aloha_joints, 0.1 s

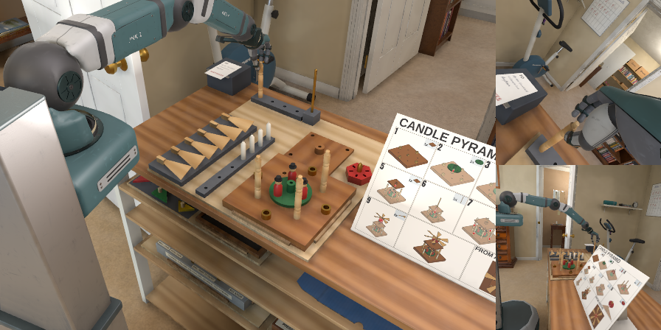R joints 5 84 39 9 0, 871 -53 153, 20 -2 -98, 98 -8 20, 28, tips 15 25 124, 23 68 125, 6 69 126. Torso joints 810. Base. Camera -418 -545 843, 72 30 -63, 38 -92 -1
[0.084, 1.459, 0.684, 0.149, 0.003, 0.30, 0.015, 0.025, 0.124, 0.023, 0.068, 0.125, 0.006, 0.069, 0.126, 0.810, 0.000, 0.000, 0.000]

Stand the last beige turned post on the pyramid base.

[0.084, 1.502, 0.648, 0.137, 0.000, 0.30, 0.015, 0.025, 0.124, 0.023, 0.069, 0.125, 0.006, 0.069, 0.126, 0.810, 0.000, 0.000, 0.000]
